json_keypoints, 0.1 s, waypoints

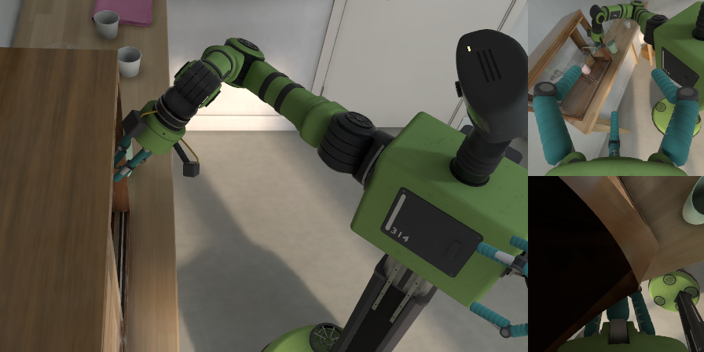R 375 -506 1286, 51 -33 -79, -72 -67 -18, 19. L 304 88 1524, -16 -92 -35, -99 17 2, 102. Camera 813 34 2085, -58 -32 -75, -60 79 13
{"right": {"points": [314.2, -465.7, 1380.9, 389.1, -492.7, 1289.0, 361.0, -519.0, 1282.1]}, "left": {"points": [323.5, 198.4, 1566.7, 243.9, 97.9, 1525.8, 364.2, 77.7, 1523.1]}}

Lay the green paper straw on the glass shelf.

{"right": {"points": [314.6, -466.1, 1381.2, 389.6, -492.5, 1289.2, 360.7, -519.5, 1282.1]}, "left": {"points": [323.7, 198.3, 1566.7, 244.0, 97.8, 1525.8, 364.3, 77.6, 1523.1]}}
